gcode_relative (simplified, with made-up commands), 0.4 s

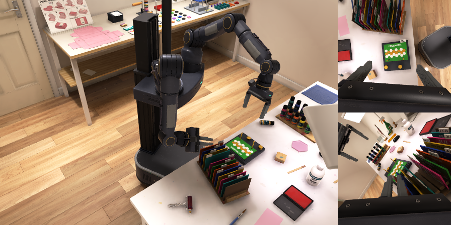R 400 -393 917, 69 62 -37, 32 -72 -61, 10. L 536 -174 997, -7 -33 -94, -80 59 -14, 110. Base. Camera 623 -1262 1826, -35 69 -64, 89 45 0

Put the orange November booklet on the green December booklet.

T1 G91 G1 X23.2 Y-58.2 Z-4.0 A-19.4 B-1.5 C14.1 S9.9
